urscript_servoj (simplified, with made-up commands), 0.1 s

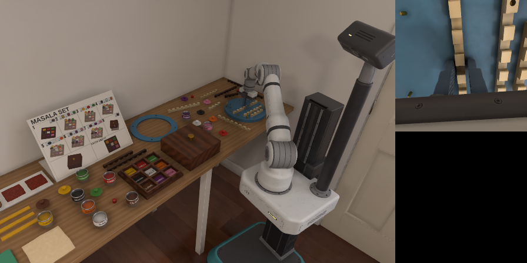R joints 122 56 64 0 60 50, -309 -587 896, 0 0 -100, -14 99 0, 19. Torso joints 509. Base. Camera 916 570 1859, -48 -66 -58, -82 57 5
servoj([2.1329, 0.9817, 1.1084, 0.0030, 1.0507, 0.8659])
rq_move(210)
set_torso([0.509])
set_base([0.000, 0.000, 0.0000])

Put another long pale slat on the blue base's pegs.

servoj([2.1331, 0.9715, 1.1063, 0.0031, 1.0627, 0.8658])
set_base([0.000, 0.000, 0.0001])
